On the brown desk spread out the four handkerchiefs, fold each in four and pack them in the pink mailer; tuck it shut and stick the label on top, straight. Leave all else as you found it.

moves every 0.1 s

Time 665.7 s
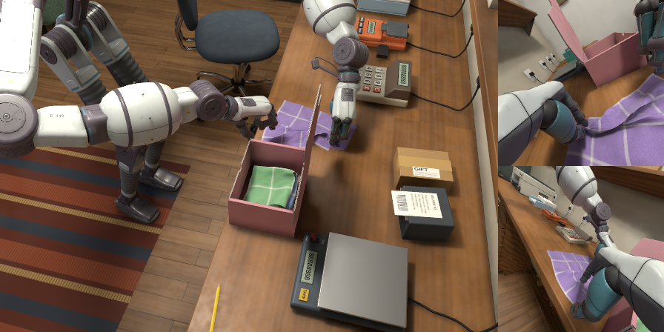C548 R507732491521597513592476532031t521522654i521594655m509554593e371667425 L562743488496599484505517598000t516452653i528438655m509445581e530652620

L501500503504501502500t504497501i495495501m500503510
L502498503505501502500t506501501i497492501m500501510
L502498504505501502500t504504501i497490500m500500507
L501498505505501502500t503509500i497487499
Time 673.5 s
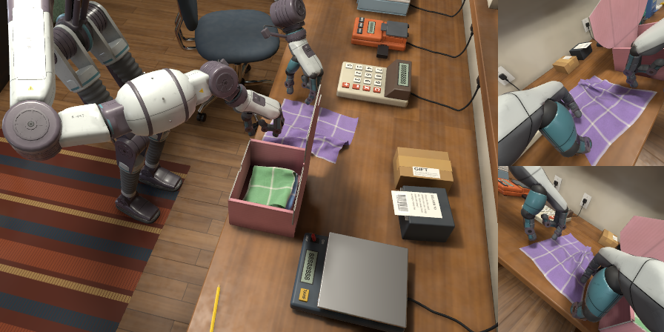C548 R510733489503599510600498490030t521523654i521593655m509554593e379677431 L537733530487599491424496564030t521478653i522408655m509446593e531630657

R501502498500506504500 L485502517502484501500
R502502499500506504500 L487502512502485501500
R503503500501506504500 L489504508501485501500e500507498
R503506500501506504500 L492509505501485501500e500510493
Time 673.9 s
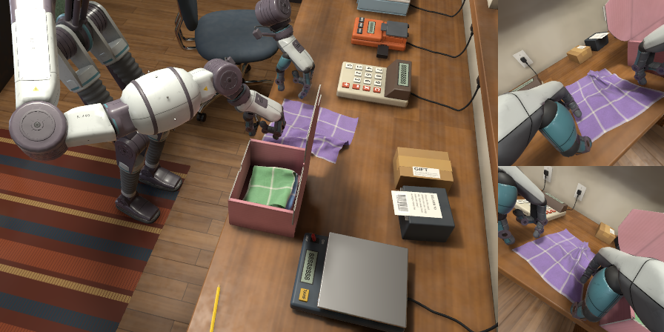C548 R510733489499599511598503482030t521523654i521593655m509554593e382679432 L532734535488599490411494545030t522477653i522407655m509446593e530634660

R502509500501505504500 L493513503501485501500e500514491
R501511500500504503500 L495516502501487502500
R501513501500503502500 L497517501501490501500
R501511501500502501500 L500514501501494500500
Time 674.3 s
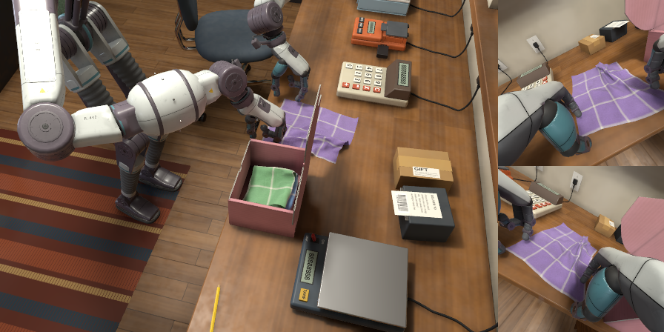C548 R511738489495599512597508476030t521523654i521593655m509554593e385681434 L530740536488599488404491528030t522477653i522407655m509446593e530641657

R500509500 L500510501
L499506500
R500501500
R500500500
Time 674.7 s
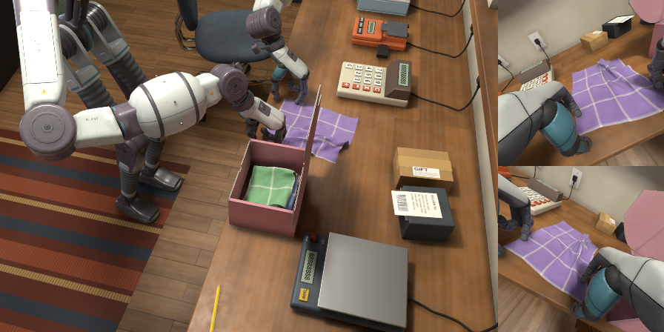C548 R511740489495599512596508475030t521523654i521593655m509554593e385682435 L529743536488599488404492526030t522477653i522407655m509446593e529643656

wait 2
R500501500 L501501500
R500502500 L501502500
R500503500 L500503500
R500500500 L500500500
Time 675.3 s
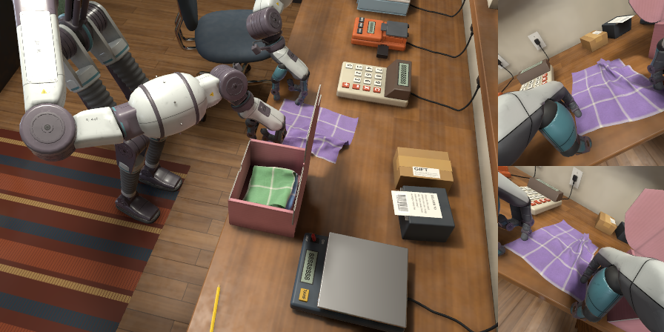C548 R511741489495599512596508475030t521523654i521593655m509554593e385682435 L530743536489599488404492526030t522477653i522408655m509446593e529643656

hold
hold
hold
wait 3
R500501500
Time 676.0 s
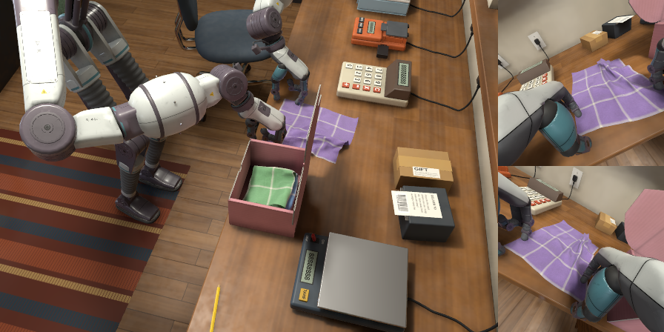C548 R511741489495599512596508475030t521523654i521593655m509554593e385682435 L530743536488599488404492526030t522477653i522407655m509446593e529643656

R500502500
R500503500
hold
R500500500
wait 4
Ri500500499
hold
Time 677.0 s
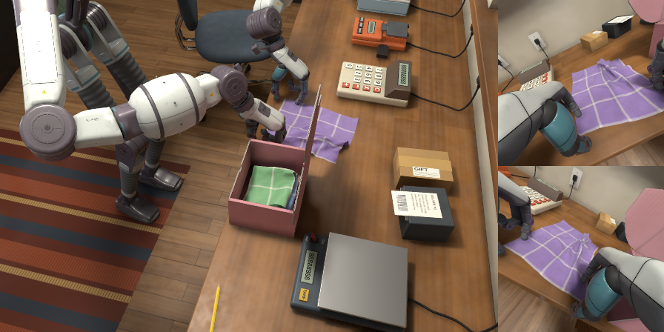C548 R511741489495599512596508475030t521523654i522592654m509554593e385682435 L530743536488599488404492526030t522477653i522407655m509446593e529643656

R500501501 L499502500
R499502501 L497502500
R497502501500501501500 L494502501
R496501501i500500501 L491503503
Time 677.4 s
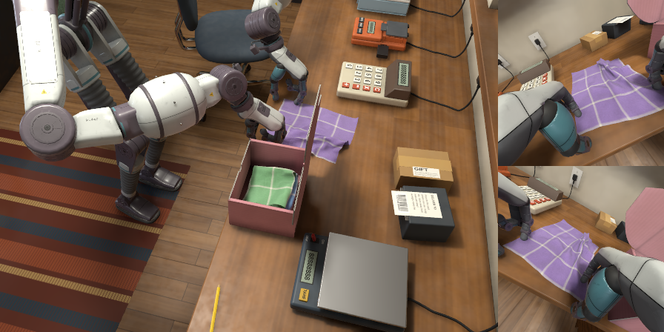C548 R510741489494599512596509474030t521523654i522593654m509554593e385683435 L528743537489599488404492526030t522477653i522407655m509446593e529644656

R495501501 L488503505
R494502501 L485503506
R493502501500500500500i500498500 L485503506
R492502501500500499500i500497500 L485503506501500500500i500502500e499502501
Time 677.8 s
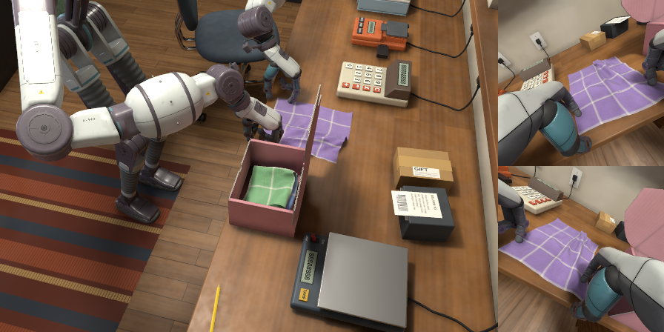C548 R508741490495599512596508474031t521523654i521594655m509554593e383683435 L523743539489599488404493526031t522477653i522406655m509446593e528645658

R492503501500500499500 L485503506500500499500e499502500
R492503501499500498500i500497500 L486504506500500498500
R493503501499500496500 L488504505499500496500
R493504501498500493500 L490504504499500493500i499502500
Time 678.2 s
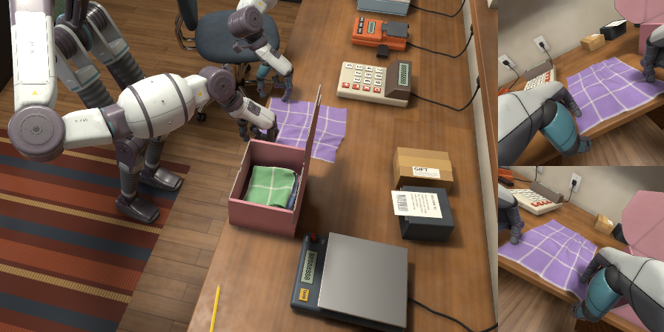C548 R505742490501599511597502474030t521523654i522593655m509554593e378683435 L518744541495599487403499526030t522477653i522407655m509446593e528647658

R493505501497500490500i500498499 L490505503498500490500
R492505502497500488500 L492506503497500488500
R493506502497500487500 L493506502497500487500e496516494
R494506502497500486500 L493506502497499487500e497515492
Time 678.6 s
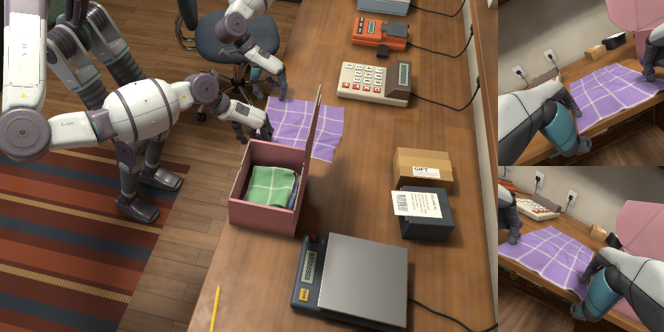C548 R503743491518598506595484474029t521523654i522591654m509554593e369685436 L516745542513598482405517526030t522477653i522408655m509446593e526653658

R494506502497500486500i500501500 L494507501497500487500e496517492
R494506501496500487500 L494507502497500487500i499500500e495518493
R494506501496500487500 L495507502497500486500i500500499e495519492
R495506502497499486500 L495507502497500486500e495519491
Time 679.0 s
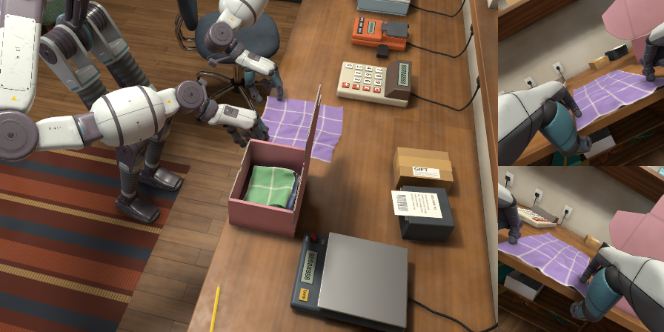C548 R502745491536593501590465476030t521523654i522593654m509554593e358690440 L515747542531592478410536524030t522477653i522408654m509446593e524660654

R495506502497499486500 L495507501497500487500e494518490
R495506502496500486500 L495506501496500487500i500500501e494518490
R496506502496500486500 L495506501496500486500e492520491
R496507502497500486500 L495506502497500486500e488526497
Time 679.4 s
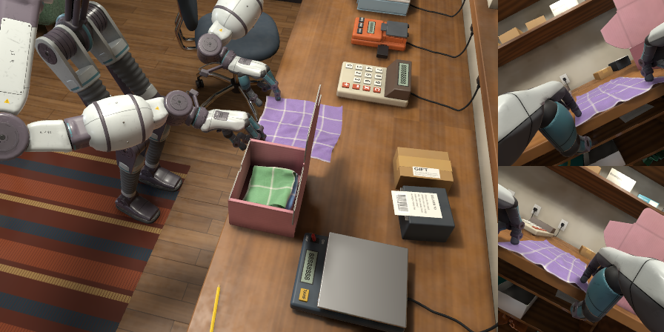C548 R501747491554584497582447479030t521523654i522593654m509554593e348697448 L513749542548583473419554522031t522477653i522406655m509446593e522667651

R496505502497500486500 L496506502497499486500i500502500e483529503
R496507502497500487500 L496506501497499487500e481531505
R497505501497500488500 L497505501497500488500e481528507
R497505501497500490500 L497505501497500490500e483524508
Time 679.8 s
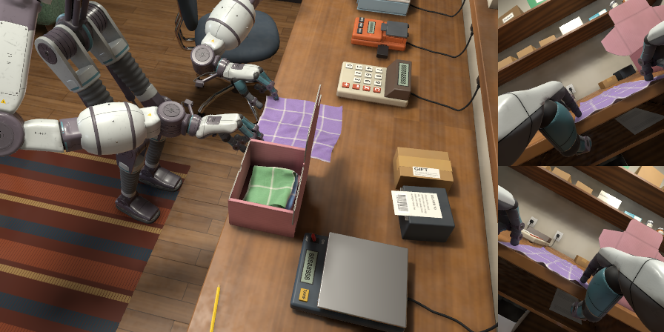C548 R500749491568573493571433481030t521523654i522593654m509554593e338705461 L512750543562573470429568519030t522477653i521407655m509446593e515679653

R498504501498500493500 L499503501498500493500e487517507
R499503500499501495500 L499502500499500496500
L500501500
Li500501499
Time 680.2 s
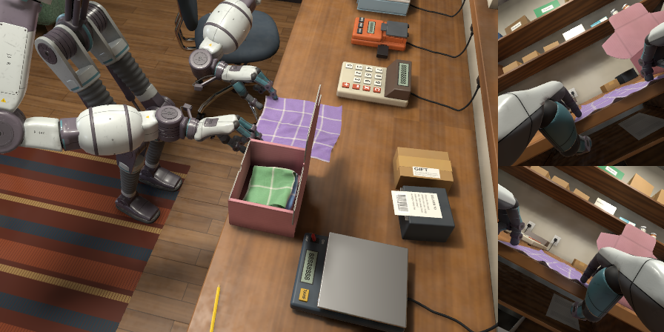C548 R500749491572569492567428482030t521523654i522593654m509554593e334710469 L512751543565569468433572518030t522477653i522407655m509446593e511684654

Ri500499501
L500501500
hold
Ri500498500
hold
L500501500
Ri500497499 Li500501501
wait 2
R500500500 L501500500
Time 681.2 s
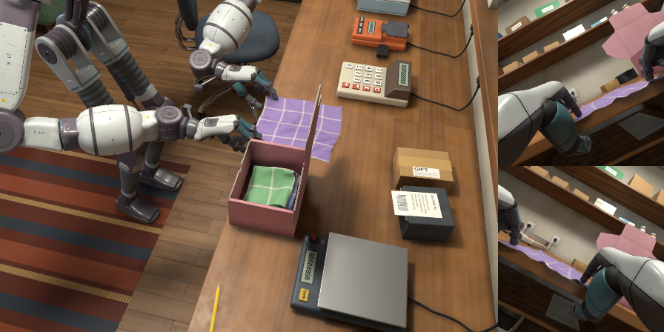C548 R500749491572569492567428482030t521523654i522593655m509554593e334710470 L512751543565569468433572518031t522477653i521406655m509446593e511684654

R501498500 L501498499
R501497500 L502497499
R502497499500499500500 L502497499i500501499
R502499499i500501500 L503498499
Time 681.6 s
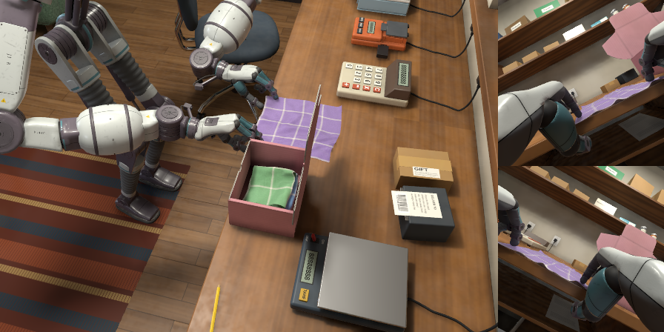C548 R500748491572569492567428482029t521523654i522591654m509554593e334710469 L513750542565569468433572518030t522477653i522408655m509446593e511683655

R503500498 L504499498i500499500
R504500498e505498495 L504500498
R505500498e506498495 L504501497
R504500498e504500498 L504501498
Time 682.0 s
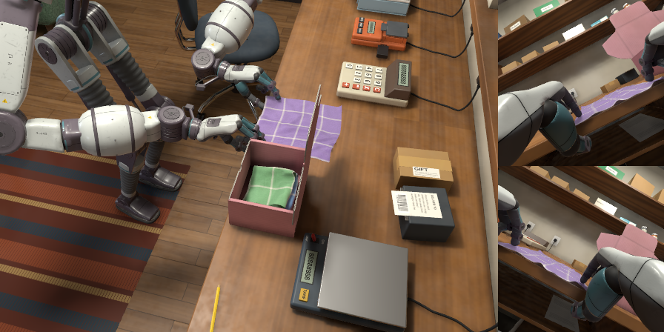C548 R502748490572569492567428482030t521523654i522592654m509554593e336709467 L515750541565569469433572518030t522477653i522407655m509446593e512683654

R503502499 L503502498
R502503500 L502503500
R501504500 L501504500
R499504500 L499503500
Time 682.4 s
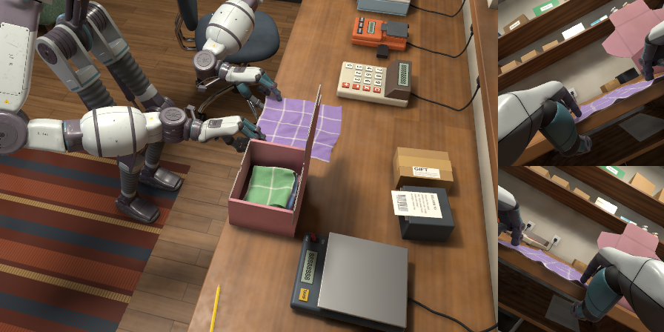C548 R503749490572569492567428482030t521523654i522593654m509554593e337710468 L515751541565569468433572518031t522477653i522406655m509446593e512683654

R497502500 L497502500i500501500
R496502501 L496501501
R496501501 L495501501
R496500501i500497500 L495501501i500503499
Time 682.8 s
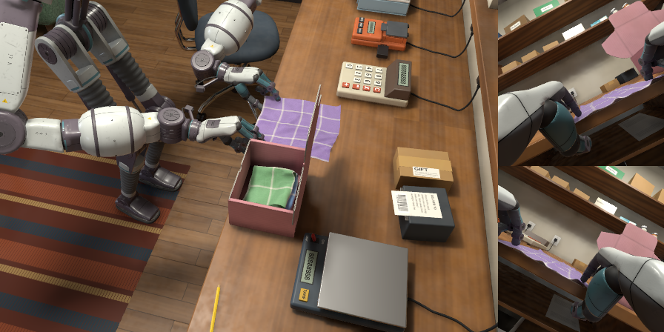C548 R501749491572569492567428482031t521523654i522595655m509554593e335710469 L514751541565569468433572518031t522477653i521405655m509446593e511684654

R496500501 L495500501
R497500501i500496500 L496500501i500504499
R498500500 L497500501
R499500500 Li500503500
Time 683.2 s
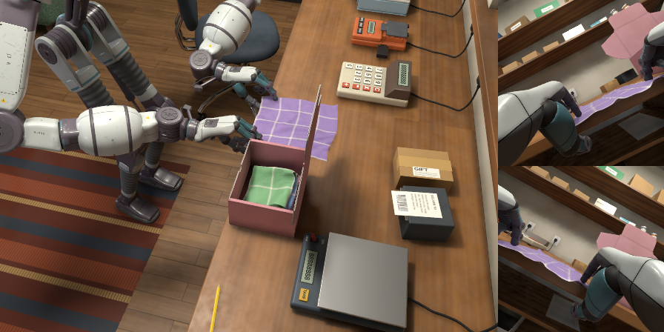C548 R500749491572569492567428482030t521523654i521594655m509554593e334710469 L512751542565569468433572518030t522477653i522407654m509446593e511685654

hold
Ri500497500 Li500503500
R500501500i500496500 Li500503500
Rt500503500 Lt500499500i500502500
R500500500t500506500i501494500 L501499500t500495500i501505500
R500498500i501493500 L501497500
R500498500t500505500i500498500 L501497500t500496500
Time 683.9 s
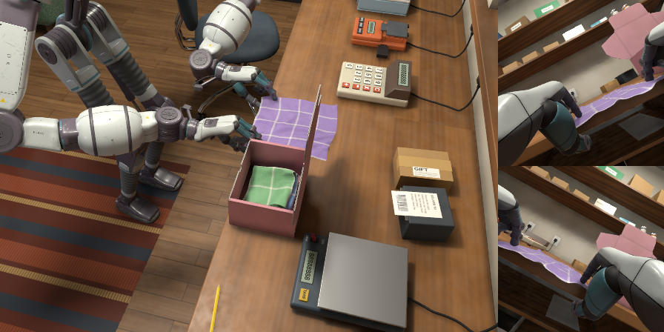C548 R500749491572569492567428482024t521528654i522591655m509554593e334710469 L512750542565569468433572518025t522473653i522410655m509446593e511684655

R500498500t500505500 L501497499t500496500i500504500
R500498500t500505499 L500497499t500496500i500504500
R501497500t500505500 L500497500i500504500
R500497500t500504500 L500497500t499496500i500504500
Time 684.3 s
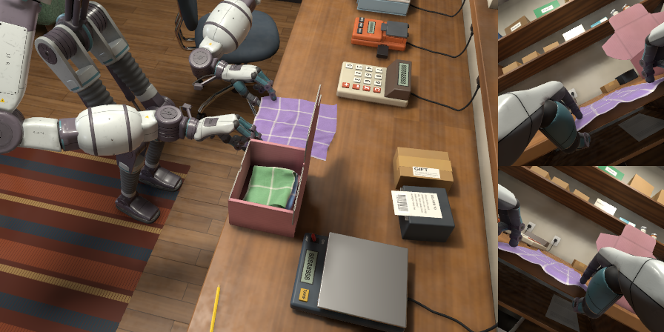C548 R500748491572569492567428482018t521534653i522591655m509554593e334709468 L512749542565569469433572518019t522469653i523414655m509446593e511684655

R500497500t500503500 L500497500t499496500i500504500
R499496500t500504500 L499496500t500496500i501504500
R499495500t500504500 L498495501t500496500i500504500
R498493500t500504500 L498493501t500496500i500504500e503496500
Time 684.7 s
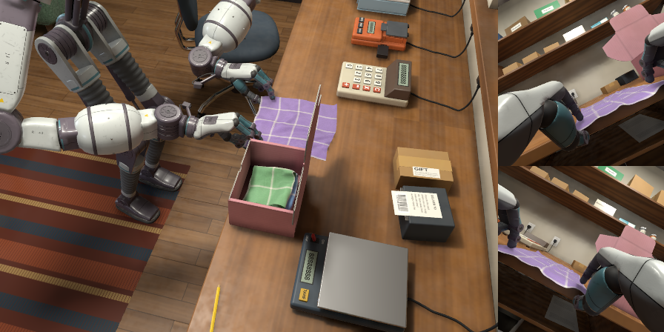C548 R500746491572569492567428482014t522538653i522591655m509554593e334709467 L512748542565569468433572518011t521464653i523419655m509446593e511684655

R498492501t500504500 L499492500t500496500i500504500e504495499
R499491501t500504500 L499491500t500496500i501504500
R500492500t500504500 L499492500t500496500i501504500
R501492500t500504500 L500492500t500496500i501504500
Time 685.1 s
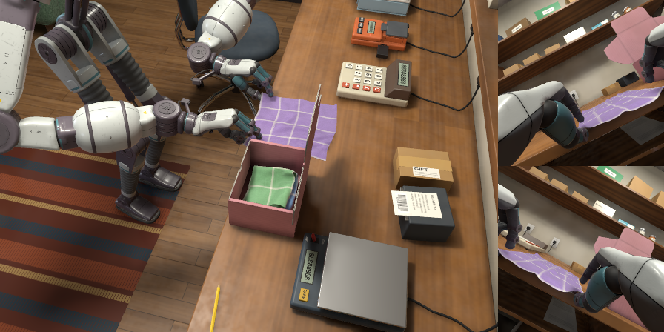C548 R499743491572569492567428482009t522543653i522591655m509554593e334707465 L511744542565569468433572518004t522459653i524424655m509446593e512682656

R501492500t500504500 L502492500t500495500i500504500
R502492499t499504500e505495491 L502493500t500495500i500504500
R502494499t499504500e505495492 L502494499t500495500i500504500
R502497499t500504500e503497496 Lt500495500i501504500
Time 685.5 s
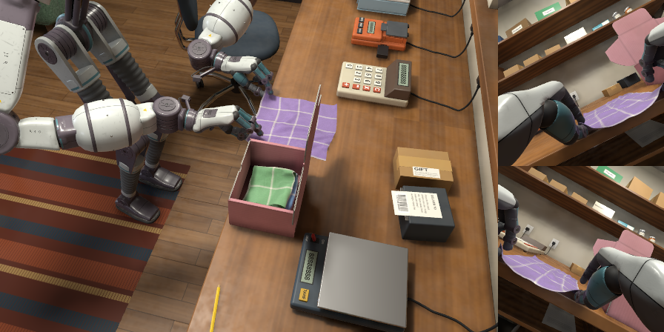C548 R500739491572569492567428482004t521548654i522591655m509554593e335705462 L512741542565569469433572518000t522454653i524429655m509446593e513681656

R501499500t500504500e501500500 Lt500495500i501505500
Rt500504500 L500500500t500495500i501505500
Rt500505500 Lt499495500i500505500
Rt500504498i501494499m500500499 Lt500493499i501507499
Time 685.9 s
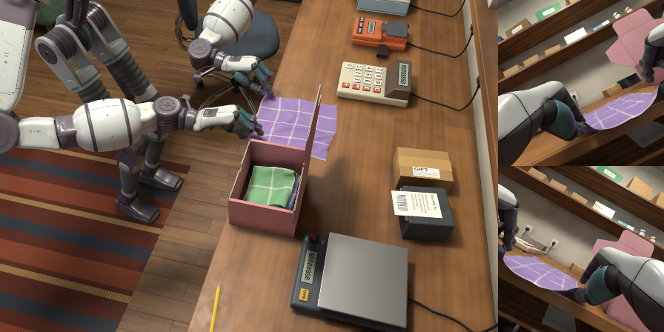C548 R500739491572569492567428482000t521553654i522591655m509554593e335705462 L512740542565569468433572518000t522451654i525432656m509446593e513680656

Rt500500499i501497500m499500500 Lt500495499i500504499
Rt500501500i501495500m500501500 Lt501489497i502511497m500500499
Ri500495500m500500501 Lt501483494i503517494m500501496
Ri500494500 Lt502479492i504521492
